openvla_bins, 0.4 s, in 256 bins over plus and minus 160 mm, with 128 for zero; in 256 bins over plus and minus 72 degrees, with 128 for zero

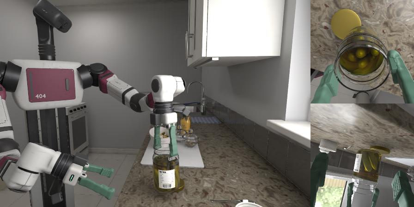R -137 232 557, 86 44 27, -24 -13 96, 100. L 33 149 632, 4 100 9, 56 5 -82, 76. Camera 401, 0 -99 -14

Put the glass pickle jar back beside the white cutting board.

121 125 125 128 128 128 254 166 118 184 129 130 127 148
